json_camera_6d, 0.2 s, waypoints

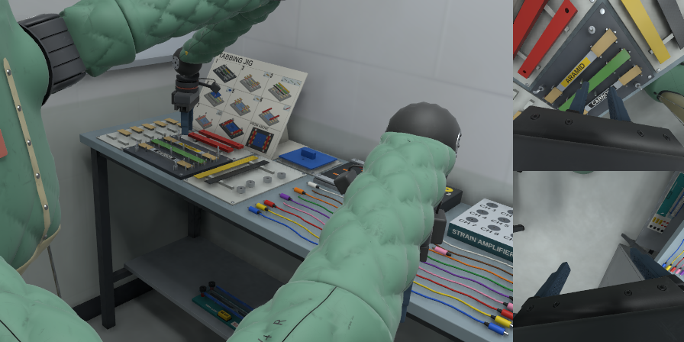R 186 153 759, -6 92 39, 19 -38 91, 110. L -213 -130 1737, -5 92 39, -18 38 -91, 34. Base. Camera 1500, 5 -92 -39
{"right": {"position": [0.186, 0.153, 0.759], "rotation": [-0.980, -0.125, 0.152, 0.189, -0.376, 0.907], "gripper": 0.110}, "left": {"position": [-0.213, -0.130, 1.737], "rotation": [0.983, 0.117, -0.144, -0.178, 0.380, -0.908], "gripper": 0.034}, "base": [0.000, 0.000, 0.000]}

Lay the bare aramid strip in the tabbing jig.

{"right": {"position": [0.186, 0.152, 0.759], "rotation": [-0.981, -0.124, 0.153, 0.189, -0.378, 0.906], "gripper": 0.110}, "left": {"position": [-0.133, -0.102, 1.683], "rotation": [0.884, -0.141, 0.447, 0.466, 0.365, -0.806], "gripper": 0.034}, "base": [0.000, 0.000, -0.001]}
